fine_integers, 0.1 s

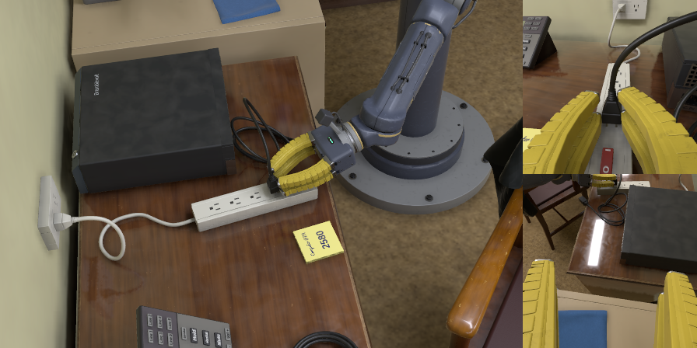R 533 -251 279, 40 63 -67, 80 -59 -8, 110. L 824 180 65, 89 -39 -23, -39 -92 6, 20. Camera 1530 855 1225, -46 -46 -76, -66 75 -6
53286,-25103,27860,-22783,-11042,-9629,11012,82410,18008,6517,22270,-3985,17369,2001

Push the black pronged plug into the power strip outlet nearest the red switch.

53308,-25104,27846,-22786,-11040,-9626,11014,82288,18162,5917,22365,-3969,17304,29
